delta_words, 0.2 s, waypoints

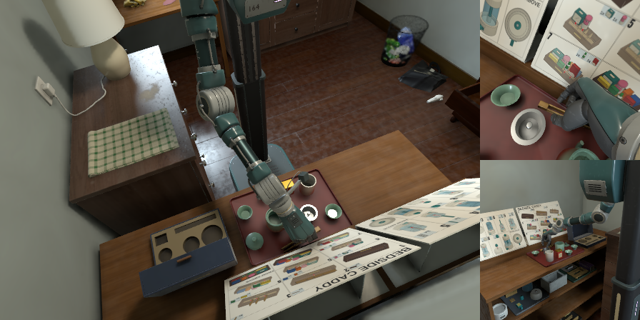R 128 857 309, 28 95 11, 47 -4 -88, 16, tips 15 25 125, 15 68 126, 7 44 74, -10 40 66, -22 39 60. Base. Camera 902, -9 81 58, 99 11 0

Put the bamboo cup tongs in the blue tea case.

R right 1 away 1 tipnear 1 close 1t500500500i500500500m500500500r500500500l500500500 B500500500
